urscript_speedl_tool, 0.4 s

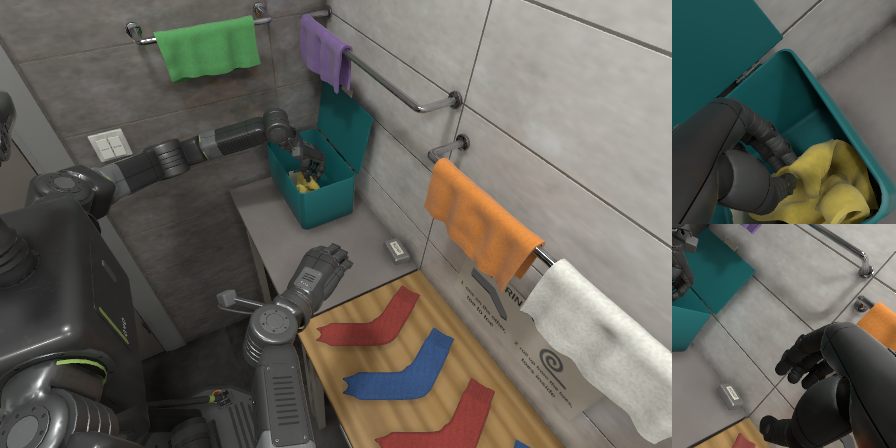R -23 610 442, 25 82 52, 36 -57 74, 41, tips 14 19 125, 21 75 126, 4 75 126, -12 76 121, -28 78 109. L -76 768 915, -9 99 -4, -89 -10 -44, 3, tips 11 -39 123, 21 -56 125, 5 -58 126, -12 -51 121, -28 -53 109. Base. Camera 1755, 0 73 69, 100 0 0

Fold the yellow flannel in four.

speedl(in_tool([0.000, 0.000, 0.000, 0.00, 0.00, 0.00]), a=5) # right
rq_move(145) # right
set_thumb([0.000, 0.000, 0.000]) # right
set_index([0.000, 0.000, 0.000]) # right
set_middle([0.000, 0.000, 0.000]) # right
set_ring([0.000, 0.000, 0.000]) # right
set_little([0.000, 0.000, 0.000]) # right
speedl(in_tool([-0.003, -0.015, 0.020, -0.01, 0.01, 0.00]), a=5) # left
rq_move(255) # left
set_thumb([0.000, 0.000, 0.000]) # left
set_index([0.000, 0.000, 0.000]) # left
set_middle([0.000, 0.000, 0.000]) # left
set_ring([0.000, 0.000, 0.000]) # left
set_little([0.000, 0.000, 0.000]) # left
set_base([0.000, 0.000, 0.000])
